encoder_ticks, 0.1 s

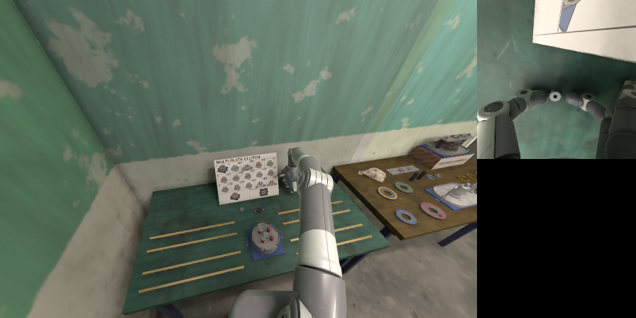R joints 16 76 12 42 -34 75 -49, 795 -156 5, 0 0 -100, 94 35 0, 32, tips 0 -29 158, 30 122 159, 0 26 160, -30 122 160. Torso joints 804. Base. Camera 26 159 864, 78 2 -63, 3 -100 0
2235,2913,2189,2522,1657,2899,1492,32,0,-29,158,30,122,159,0,26,160,-30,122,160,804,0,0,2048

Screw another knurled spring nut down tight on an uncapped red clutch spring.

2236,2916,2189,2523,1658,2894,1494,32,0,-29,158,30,126,156,0,27,160,-30,126,156,804,0,0,2048
